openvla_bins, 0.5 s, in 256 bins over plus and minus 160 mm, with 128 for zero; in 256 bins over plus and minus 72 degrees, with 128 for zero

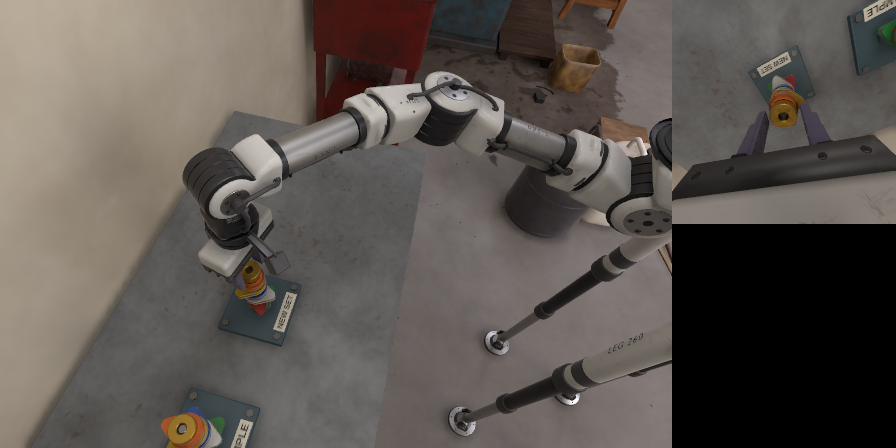R -144 75 635, -4 54 84, -47 73 -50, 45. Base. Camera 753, 4 -54 -84

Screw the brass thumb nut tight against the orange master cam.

128 128 128 130 100 84 104 128 128 128
